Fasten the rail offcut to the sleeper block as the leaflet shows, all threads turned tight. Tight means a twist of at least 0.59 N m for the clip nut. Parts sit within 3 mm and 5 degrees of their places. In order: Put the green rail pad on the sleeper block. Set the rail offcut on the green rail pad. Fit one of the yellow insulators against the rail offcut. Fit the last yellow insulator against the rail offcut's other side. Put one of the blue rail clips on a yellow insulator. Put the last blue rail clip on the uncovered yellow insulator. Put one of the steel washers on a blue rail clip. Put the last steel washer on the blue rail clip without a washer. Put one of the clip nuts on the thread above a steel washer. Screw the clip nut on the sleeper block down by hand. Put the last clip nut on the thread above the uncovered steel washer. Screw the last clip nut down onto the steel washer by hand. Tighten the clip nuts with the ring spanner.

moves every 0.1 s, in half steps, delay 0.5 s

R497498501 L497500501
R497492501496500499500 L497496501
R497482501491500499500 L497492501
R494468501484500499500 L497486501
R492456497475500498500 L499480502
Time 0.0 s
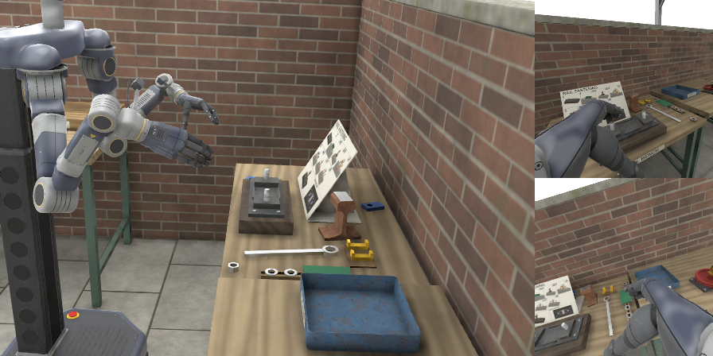C521 R453608585536562570590496456096t515488623i521606624m504606625r487607622l472604602e368641578 L442633736520575437407535512096t515512623i521394624m504394625r487393622l472396602e360655741

R487450491468498498500 L499476502
R480450484467498499500 L497474501
R472456474468498498500 L497478501
R466466465468498498500 L497486501
R462482460468496498500 L497492501
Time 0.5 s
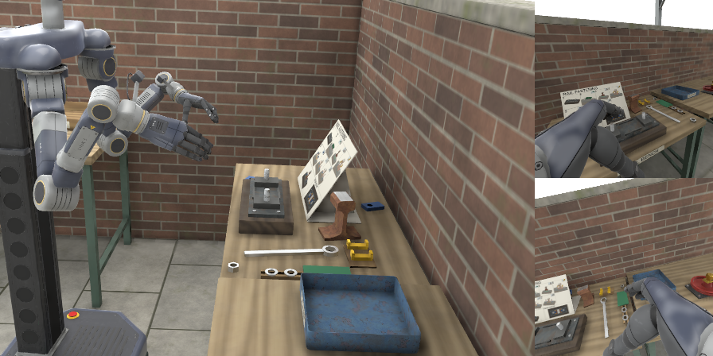C521 R453603584537568563590492457096t515488623i521606624m504606625r487607622l472604602e369638575 L442631736520575437407535512096t515512623i521394624m504394625r487393622l472396602e361655742

R459500458469496499500
R460516459471496500500
R464530464471496500500e459518504
R468540469470496502500
R472548474470496502500
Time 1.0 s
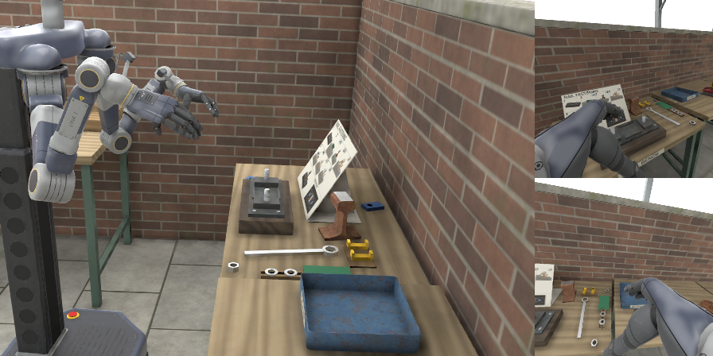C521 R446593576537584540590477464096t515488623i521606624m504606625r487607622l472604602e371627565 L442626736520575437407535512096t515512623i521394624m504394625r487393622l472396602e363654746

R477556480471494500500
R480562484470494502500
R483564489469494503500
R487568491469494503500
R489568495469494503500
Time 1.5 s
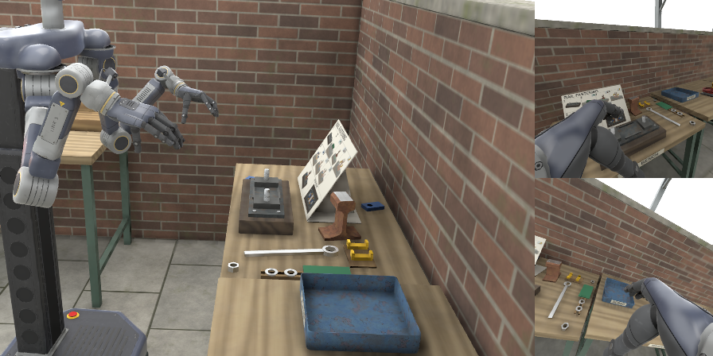C521 R437601565536592515592468475096t515488623i521606624m504606625r487607622l472604602e361630565 L442626736520575437407535512096t515512623i521394624m504394625r487393622l472396602e363654746

R493566500472496503500
R496554502476496503500
R497536501482498502500
R497520501490498501500e490510522
R497508501
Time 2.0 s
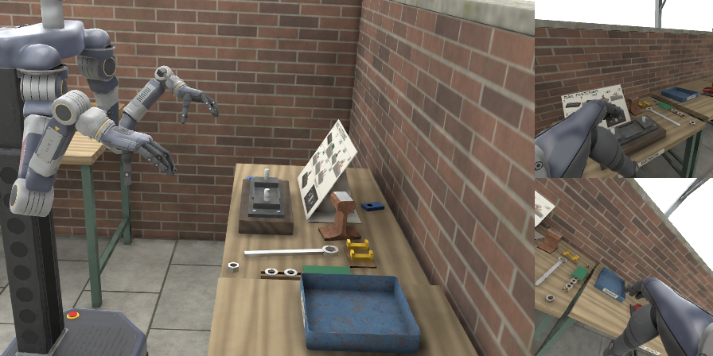C521 R432619560534594490593465490096t515488623i521606624m504606625r487607622l472604602e352643578 L442626736520575437407535512096t515512623i521394624m504394625r487393622l472396602e363654746

hold
R497500501500500500500
hold
R499498502
hold
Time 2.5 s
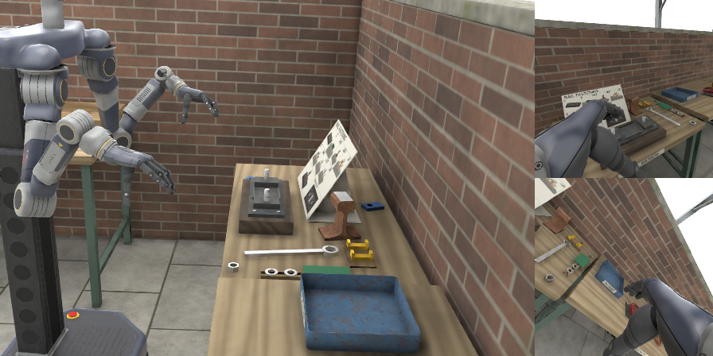C521 R432630559533591476594466499096t515488623i521606624m504606625r487607622l472604602e348651592 L442626736520575437407535512096t515512623i521394624m504394625r487393622l472396602e363654746

hold
L497498501
R496498499
L497498501
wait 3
Lr500503501
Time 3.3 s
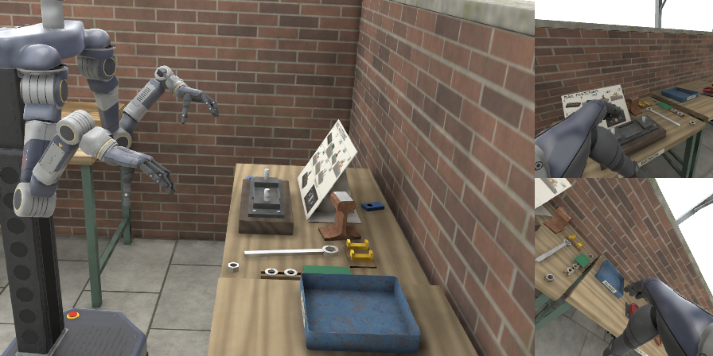C521 R432630559533591476594466499096t515488623i521606624m504606625r487607622l472604602e348651592 L442626736520575437407535512096t515512623i521394624m504394625r487393622l472396602e363654746

Li501500500m501500500r500525500l501510505
Li502500500m502500500r501555484l504540505
Li502500500r502558458l507562483
Lr502537446l506551456
Lr501512463l503523457
Lr501501485l500502475
Ll500499494
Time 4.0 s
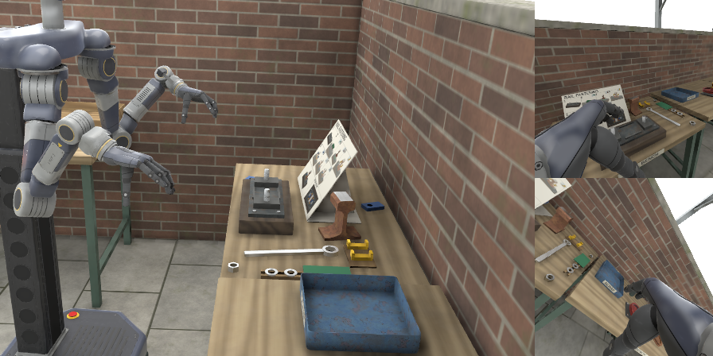C521 R432630559533591476594466499096t515488623i521606624m504606625r487607622l472604602e348651592 L442626736520575437407535512096t515512623i522395624m505394625r488423620l473411609e363654746

Lr500500499l501500498
Lr500500499l501500498 B502504501
B505510502
R499498504 B508517502
L500502507 B511524503
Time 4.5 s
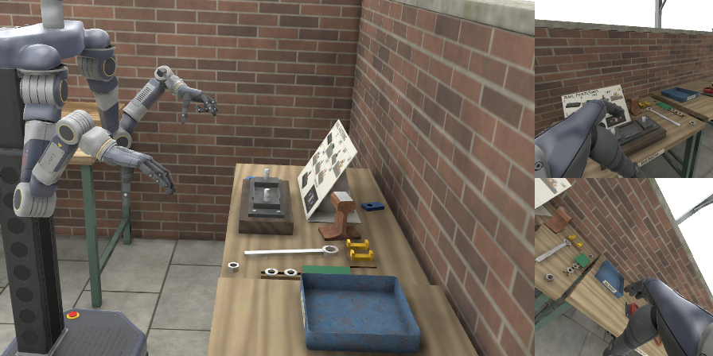C521 R432630559533591476594466499096t515488623i521606624m504606625r487607622l472604602e348651592 L442626736520575437407535512096t515512623i523394624m506394625r490460567l478461562e363654746

B514530505
B517536506
B519541506
B522546507
B524550508
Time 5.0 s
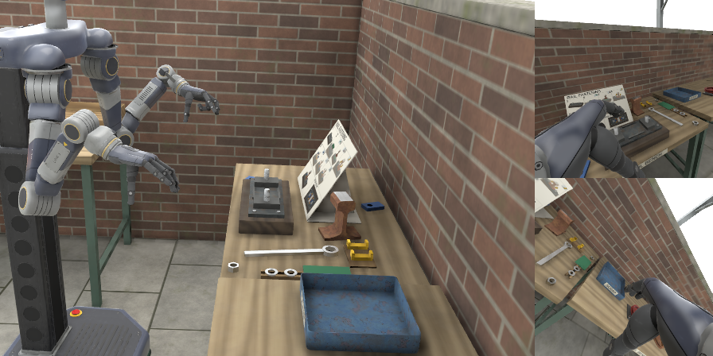C521 R436630566533591476594466499096t515488623i521606624m504606625r487607622l472604602e352651599 L445625743521575438407535511096t515512623i523394624m506394625r490460566l479461560e366654753

B525554509
B526558509
B528561509
B529562510
B529563510
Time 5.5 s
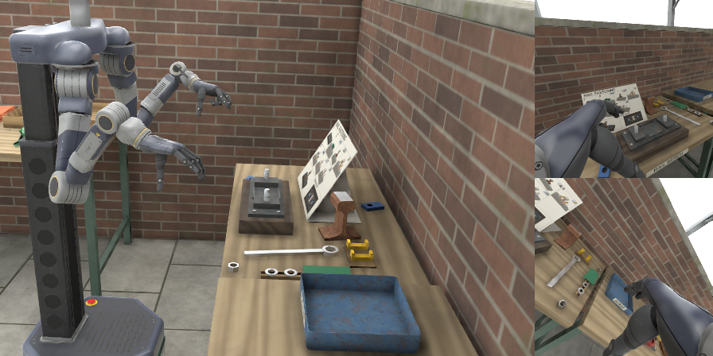C521 R449630589534591477594466502096t515488623i521606624m504606625r487607622l472604602e363651617 L454625766522575438407535509096t515512623i523394624m506394625r490460566l479461560e374654771

B529563510
B530563510
B529562510
B528561509
B527558509
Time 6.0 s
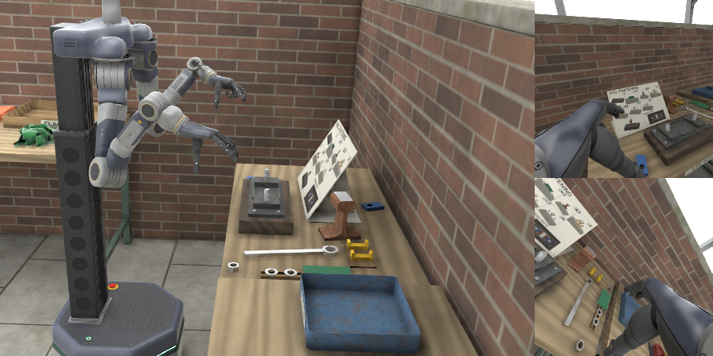C521 R470630626534591478594466505096t515488623i521606624m504606625r487607622l472604602e382651650 L468626803525575439406535505096t515512623i523394624m506394625r490460566l479461560e387654805

B526555509
B524551508
B522547507
B520542506
B517537506
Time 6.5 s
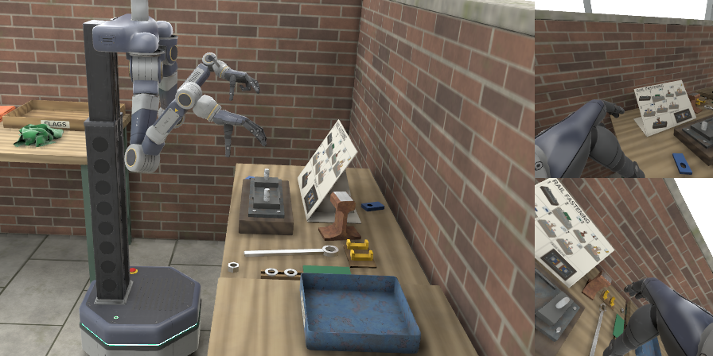C521 R489630665535591479594466508096t515488623i521606624m504606625r487607622l472604602e400651686 L481626842527575440406535502096t515512623i523394624m506394625r490460566l479461560e400654841

B514531505
B511525504
B509518503
B506512502
hold
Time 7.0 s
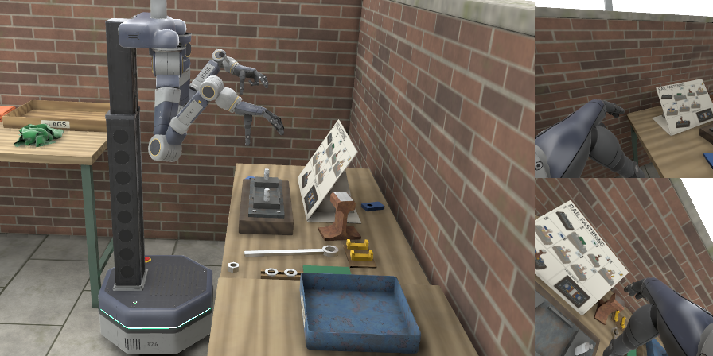C521 R503630696536591480593466511096t515488623i521606624m504606625r487607622l472604602e414651715 L490626872528575440406535499096t515512623i523394624m506394625r490460566l479461560e410654870

B500502498
B500504493
B501508487
B501512482
B501516476
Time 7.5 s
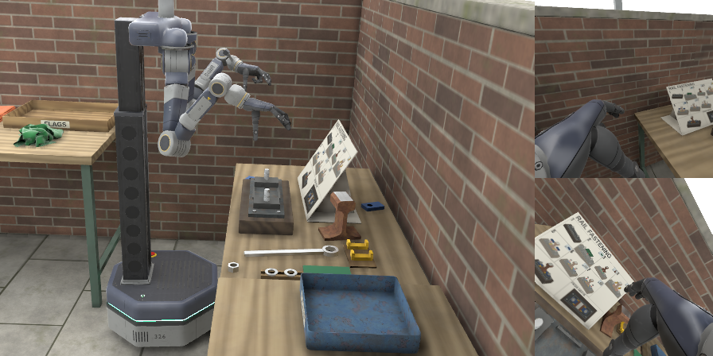C521 R508630709536591480593466512096t515488623i521606624m504606625r487607622l472604602e421651728 L493626885529575441406535498096t515512623i523394624m506394625r490460566l479461560e413654883

B502520471
B502523465
B502526460
B503529455
B503532451
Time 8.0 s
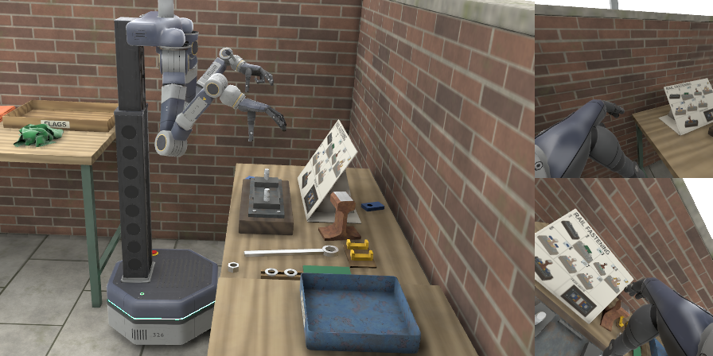C521 R504630707535591479594466508096t515488623i521606624m504606625r487607622l472604602e418651731 L496626883526575440406535502096t515512623i523394624m506394625r490460566l479461560e416654886

B504535446
B504538442
B504540438
B505542434
B506544431
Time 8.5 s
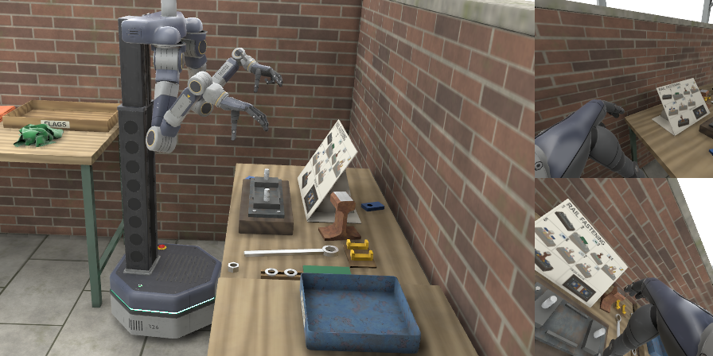C521 R487630705532591474594466494096t515488623i521606624m504606625r487607622l472604602e407651742 L507625881517575436408535517096t515512623i523394624m506394625r490460566l479461560e427654895

B506547428
B506549425
B506550422
B506551421
B506552419
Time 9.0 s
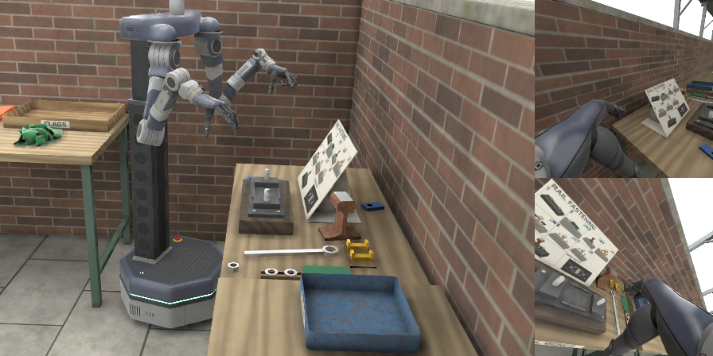C521 R462630709524591467590466472096t515488623i521606624m504606625r487607622l472604602e393651762 L523625875501575434414535538096t515512623i523394624m506394625r490460566l479461560e448654907

B507553418
B507553417
B507554416
B507554416
B507554417
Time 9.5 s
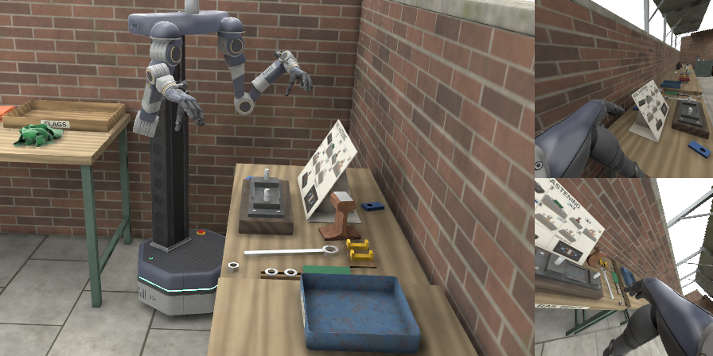C521 R433630721514591461577466447096t515488623i521606624m504606625r487607622l472604602e383651791 L540626862482575436429535561096t515512623i523394624m506394625r490460566l479461560e478654914

B507553418
B507553418
B507552419
B507551421
B506549424
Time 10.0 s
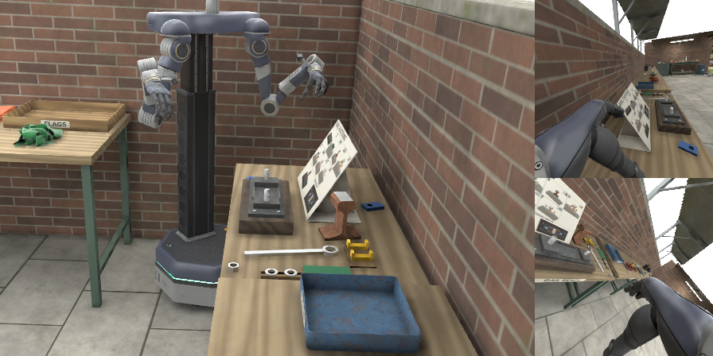C521 R407630743501591459556466425096t515488623i521606624m504606625r487607622l472604602e382651826 L553626842462575446453535581096t515512623i523394624m506394625r490460566l479461560e511654912

B506547427
B505545429
B505544432
B505542436
B504539440
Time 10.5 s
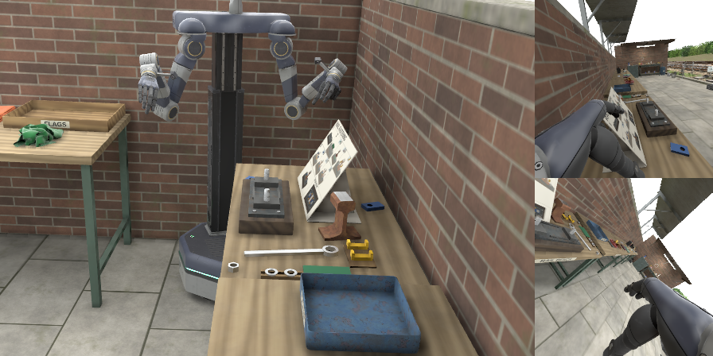C521 R389630774487591461527466410096t515488623i521606624m504606625r487607622l472604602e394651864 L560626818446575461483535592096t515512623i523394624m506394625r490460566l479461560e546654896

B504536444
B503533448
B503531453
B503528458
B502524463
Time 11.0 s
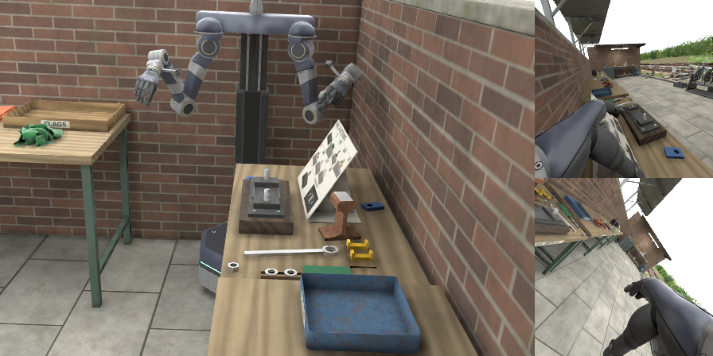C521 R383630798478591465506466406096t515488623i521606624m504606625r487607622l472604602e408651882 L560626801439575475505535594096t515512623i523394624m506394625r490460566l479461560e563654882

B501520468
B501517473
B501514478
B501510484
B501507490
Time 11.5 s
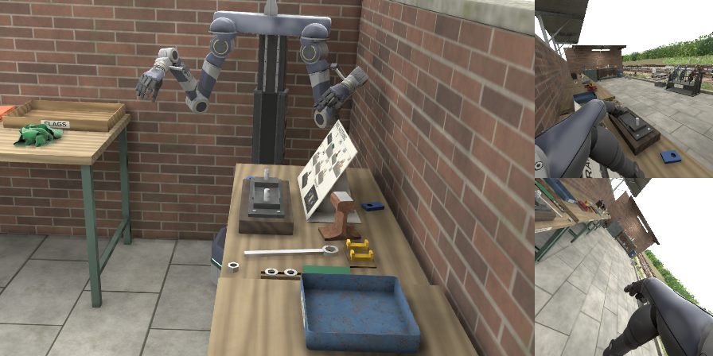C521 R382630819471591471487466407096t515488623i521606624m504606625r487607622l472604602e425651898 L556626786435575488523535591096t515512623i523394624m506394625r490460566l479461560e576654863

hold
hold
hold
hold
hold
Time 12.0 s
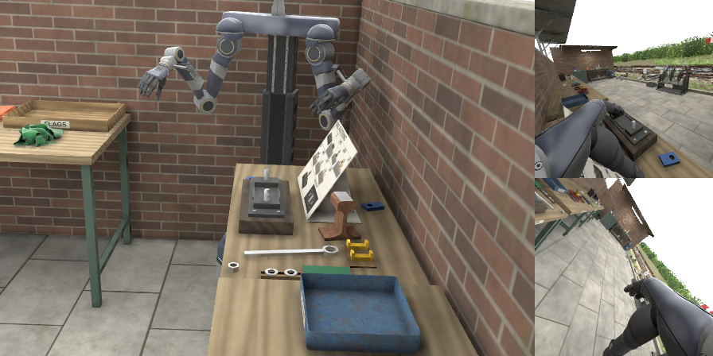C521 R383630827469591473480466408096t515488623i521606624m504606625r487607622l472604602e431651902 L554626782434575493530535589096t515512623i523394624m506394625r490460566l479461560e580654857

hold
L510492492501496498500t500498501i500504501m500502500
L519484479502492494500t500490501i500514501m500511500
L534488460505486489500t500489501i500514501m500512500
L550496444507482486500t500486501i501511500m500512500
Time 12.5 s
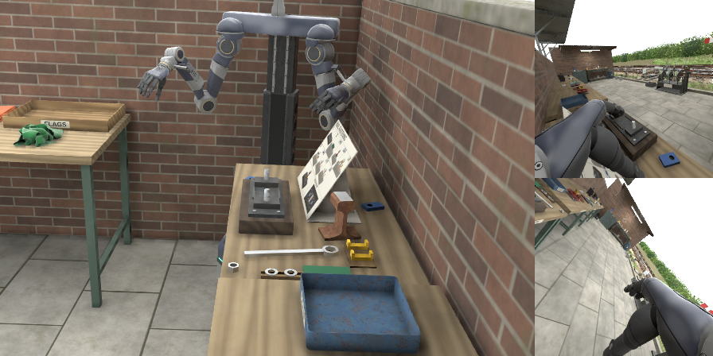C521 R383630827469591473480466408096t515488623i521606624m504606625r487607622l472604602e432651902 L554626781434575493530535589096t515512623i523394624m506394625r490460566l479461560e580654856

L560500439508478481500t500488500i501504500m500512500
L565502440511478481500t500495500i500504500m500505500
L564504442511478483500t500495500i500504500m500505500
L562506443512480486500i500504500m500503500
L559516448511480488500t500492500i500502500m500504500r500500499l500499499
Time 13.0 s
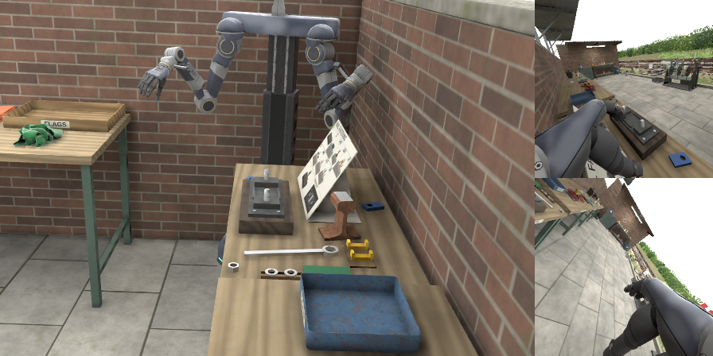C521 R383630827469591473480466408096t515488623i521606624m504606625r487607622l472604602e432651902 L560624774440579490525531592080t515502624i523409626m506405625r490460566l479461560e585652852

L554528452508480488500t500499500i500501500m500501500r500499500e519482486
L546538456506480484500t500493500i500504500m500504500r500500499l500500499
L545544458504478483500t500502500i500501500m501500500r500500501
L545552455504474483500
L547558452502470482500i500498500m500498500
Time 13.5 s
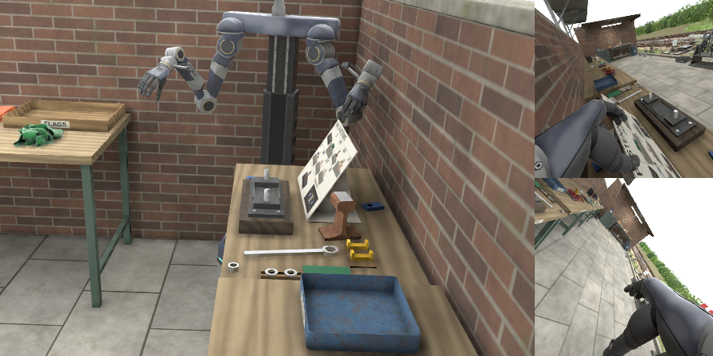C521 R383630827469591473480466408096t515488623i521606624m504606625r487607622l472604602e432651902 L578626757455589489510517598062t515492625i524415626m506415625r490460566l479461560e596643840

L544566453503470485500
L539574454504470491500
L530584460507472497500
L521588466508474503500
L512590465507478512500e490500491
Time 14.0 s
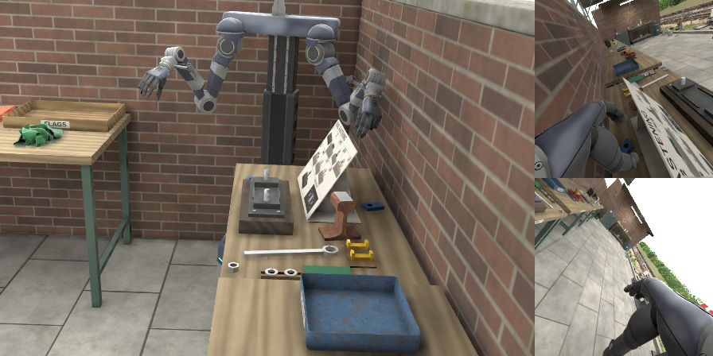C521 R383630827469591473480466408096t515488623i521606624m504606625r487607622l472604602e432651902 L592638744471595486490511599058t515490625i524417626m507416625r490460566l479461559e598640838

L506590463507484519500e495492482
L509588462505492518500e498488474
L512586465502498511500
L519578472501502498500
L522566481499504487500
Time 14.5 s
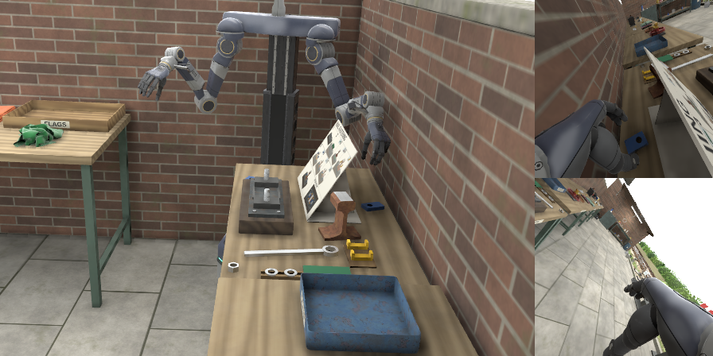C521 R383630827469591473480466408096t515488623i521606624m504606625r487607622l472604602e432651902 L601663730476596487464504593060t515490625i524416626m506416625r490460566l479461559e594641835

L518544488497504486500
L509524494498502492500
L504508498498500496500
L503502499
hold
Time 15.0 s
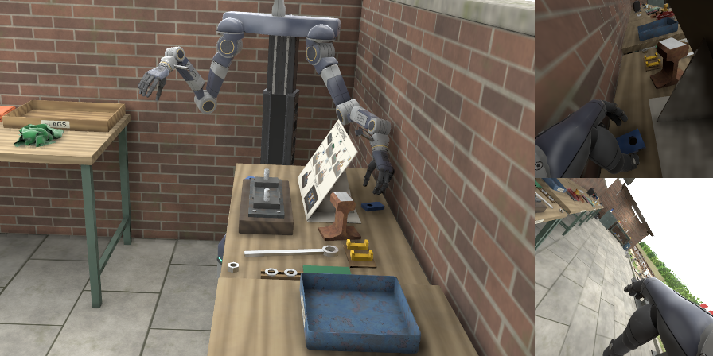C521 R383630827469591473480466408096t515488623i521606624m504606625r487607622l472604602e432651902 L605686721472596490462499592060t515490625i524416626m506416625r490460566l479461559e593638828

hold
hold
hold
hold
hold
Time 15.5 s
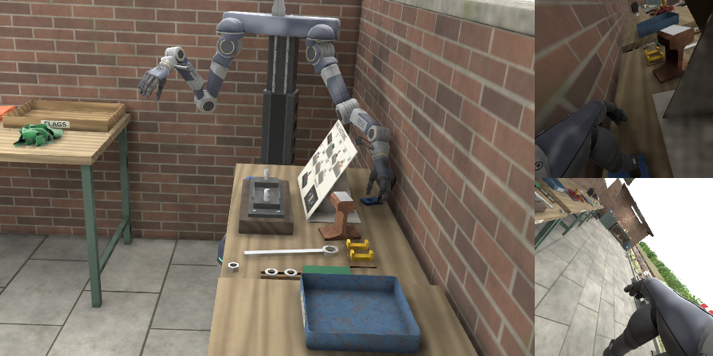C521 R383630827469591473480466408096t515488623i521606624m504606625r487607622l472604602e432651902 L607690720476597489463502593060t515490625i524416626m506416625r490460566l479461559e593637827

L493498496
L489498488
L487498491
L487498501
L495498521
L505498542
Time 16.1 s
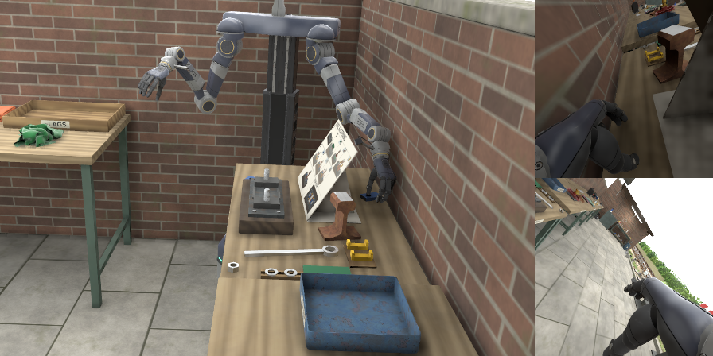C521 R383630827469591473480466408096t515488623i521606624m504606625r487607622l472604602e432651902 L607690720476596489463502593060t515490625i524416626m506416625r490460566l479461559e593637826

L510498550
L510498550
L510500546
L511500541501502498500
L508500532
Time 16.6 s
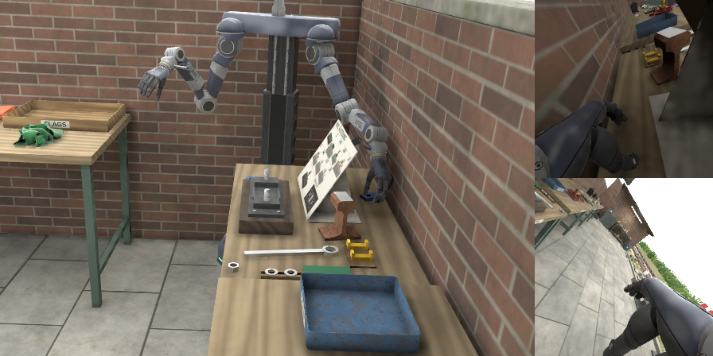C521 R383630827469591473480466408096t515488623i521606624m504606625r487607622l472604602e432651902 L604690720476596489463502593060t515490625i524416626m506416625r490460566l479461559e592638827

L504500519
hold
L501498503
L501498503
hold
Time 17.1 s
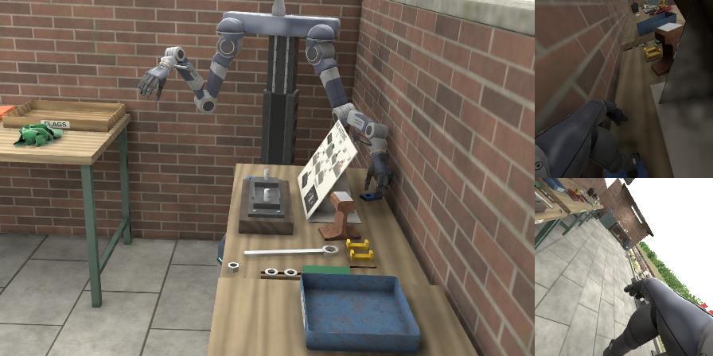C521 R383630827469591473480466408096t515488623i521606624m504606625r487607622l472604602e432651902 L607690732477597489463502593060t515490625i524416626m506416625r490460566l479461559e591645838

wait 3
L499498509502498497500
L499498516504498491500
L500498524507496483500
L500498532510494478500e492508519
L500498532510494478500e492508519
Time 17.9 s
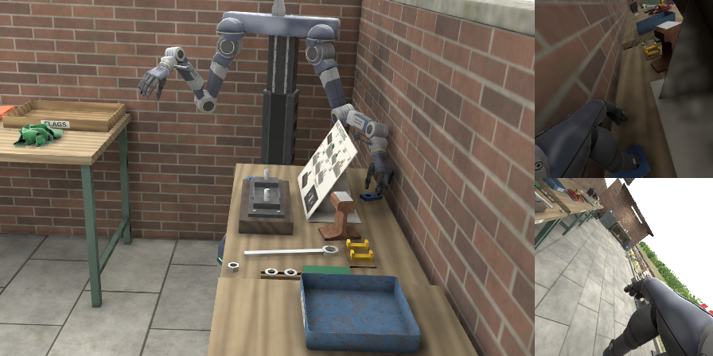C521 R383630827469591473480466408096t515488623i521606624m504606625r487607622l472604602e432651902 L608690735477597489463502593060t515490625i524416626m506416625r490460566l479461559e591646840

L501498527506496480500
L499500519505498486500
L501498510503498492500
L498500506502500497500
hold
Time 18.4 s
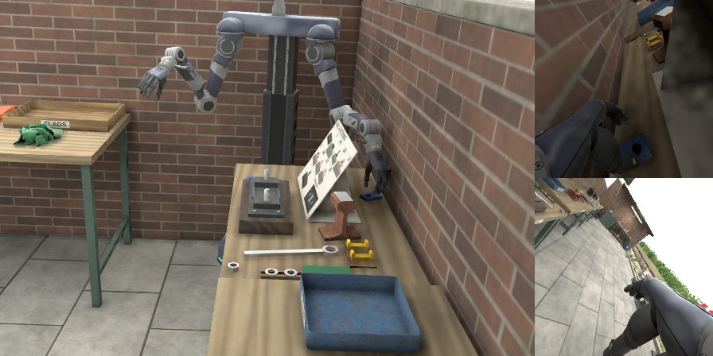C521 R383630827469591473480466408096t515488623i521606624m504606625r487607622l472604602e432651902 L608690741491599495460501592060t515490625i524416626m506416625r490460566l479461559e589648844

hold
hold
hold
hold
hold
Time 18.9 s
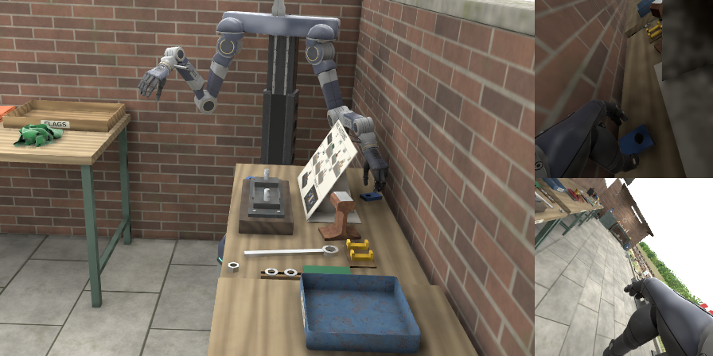C521 R383630827469591473480466408096t515488623i521606624m504606625r487607622l472604602e432651902 L609690744500600498459502591060t515490625i524416626m506416625r490460566l479461559e587649846

L502506501
L500514500501500498500
L499526502
L499532502500502500500
L499530502500502500500
L502524501
L502516501
L502508501
L501504503
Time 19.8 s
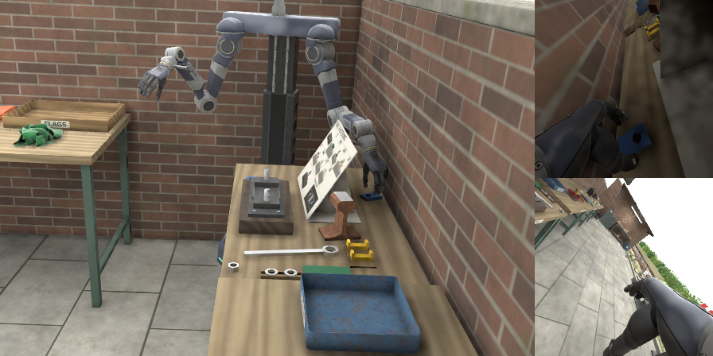C521 R383630827469591473480466408096t515488623i521606624m504606625r487607622l472604602e432651902 L609693744501600499459502591060t515490625i524416626m506416625r490460566l479461559e586650846

hold
hold
Lt500496500i500504500m500504500
Lt500495500m500505500
Li500505500m500505500
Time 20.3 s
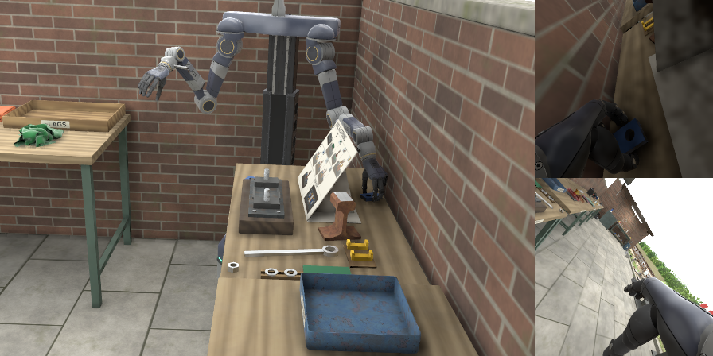C521 R383630827469591473480466408096t515488623i521606624m504606625r487607622l472604602e432651902 L609699744501600499460501592060t515490625i524416626m506416625r490460566l479461559e586650846

Lt500496500i500505500m500505500
Lt500496500i500505500m500505500
Lt500496500i500506500m500505500
Lt500496500i500506500m500505500
Lt500496500i500503500m500501500
Lt500493499i500504499m500503499r500500499
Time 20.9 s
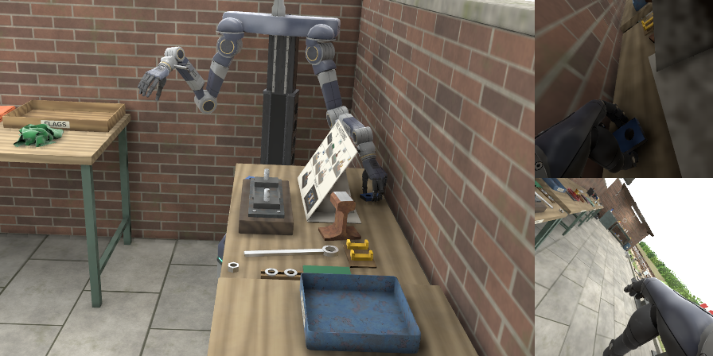C521 R383630827469591473480466408096t515488623i521606624m504606625r487607622l472604602e432651902 L609699744501600499460501591051t515487625i524420626m506421625r490460566l479461559e586650846

Lt501477495i499511498m500510497r500500497l500499498
Lt503464489i498518495m500517494l501500497
Lt504460486i497521494m499519493r500500497l501500497
Lt504459485i497523493m499521492r500500497l501499498
Lr500500497l500500498
Lr500500497l500500498
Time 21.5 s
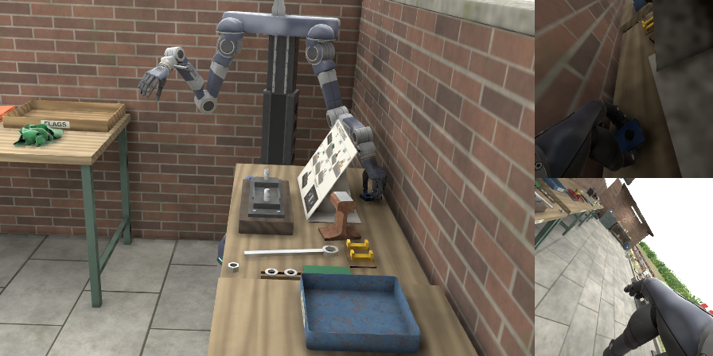C521 R383630827469591473480466408096t515488623i521606624m504606625r487607622l472604602e432651902 L609699744501600499460501591042t515483625i524426626m506426626r490460566l479461559e586650846

Lr500500497l500500498
hold
Lr500499497l500499498
L499492502
L499484502
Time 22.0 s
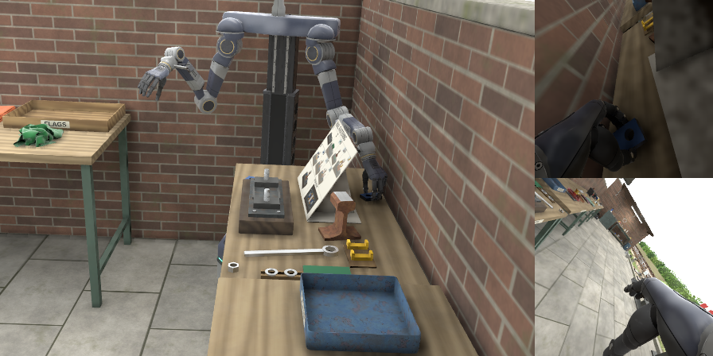C521 R383630827469591473480466408096t515488623i521606624m504606625r487607622l472604602e432651902 L609699744501600499460501592039t515481624i523427625m506427625r490460561l479460555e586650846

L500472500499498504500r499499499l500499499
L500466500501498510500
L496466499499498519500
L490470501501496527500r500498499
L484468502502496533500
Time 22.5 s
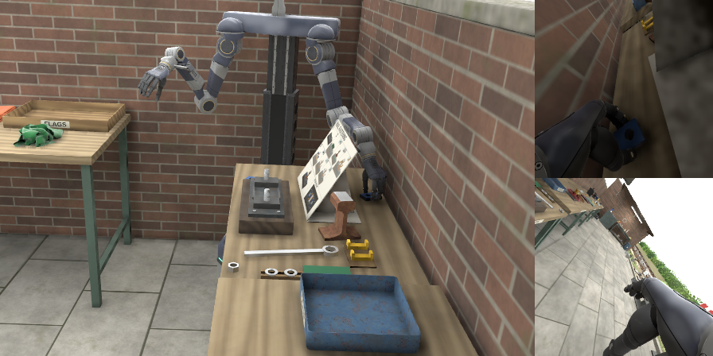C521 R383630827469591473480466408096t515488623i521606624m504606625r487607622l472604602e432651902 L608699744501600499460501592039t515481624i523427625m506427625r491459557l479459552e586650846

L482460502501498534500
L481444507498500528500
L481424511496502517500e514494500
L481408514495506504500
L483398515494508494500
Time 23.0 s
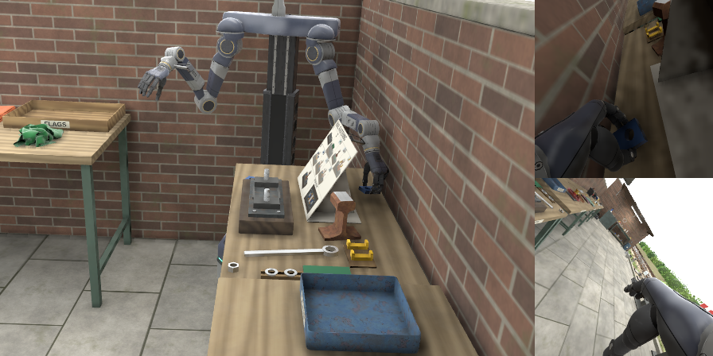C521 R383630827469591473480466408096t515488623i521606624m504606625r487607622l472604602e432651902 L606691744480598500458492590039t515481624i523427625m506427625r490457556l478458551e588648844

L484394516493510488500
L484394516493510486500
L487394515494510484500
L487392515493512481500e529476479
L488394514490514479500e533472476
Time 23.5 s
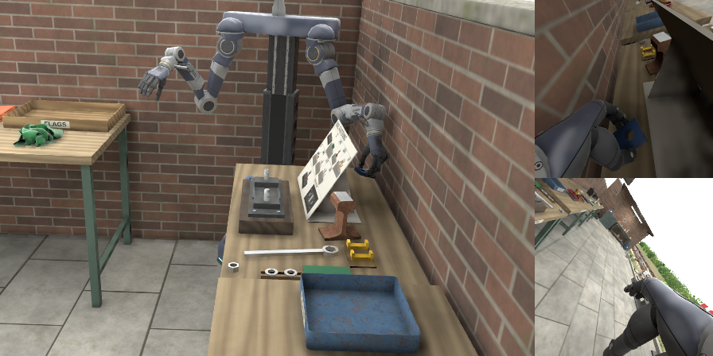C521 R383630827469591473480466408096t515488623i521606624m504606625r487607622l472604602e432651902 L600672746468595498461489592039t515481624i523427625m506427625r490457556l478458551e591647844

L491398510488516478500e528472476
L496412507486518478500e525474481
L500430500485520480500
L508454496485522483500
L513470495486522486500
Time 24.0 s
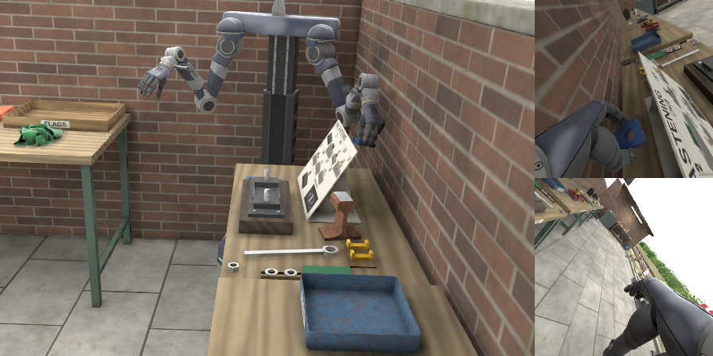C521 R383630827469591473480466408096t515488623i521606624m504606625r487607622l472604602e432651902 L597643750483598493470502596039t515481624i523427625m506427625r490457556l478458551e595643840

L515470510488522485500
L510464531490520483500
L496460553487518484500
L482464565484518484500
L476474564484518484500
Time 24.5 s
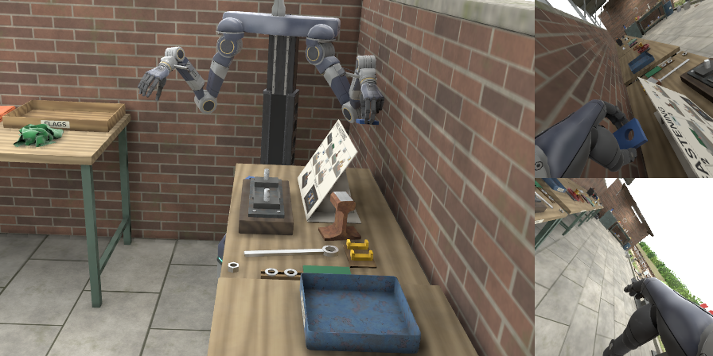C521 R383630827469591473480466408096t515488623i521606624m504606625r487607622l472604602e432651902 L598625749500598481491519598039t515481624i523427625m506427625r490457556l478458551e602637836

L479484556488520485500
L488492547493518488500
L495496540498514492500e502508526
L498498528501510496500e505504518
L497498515e503502507
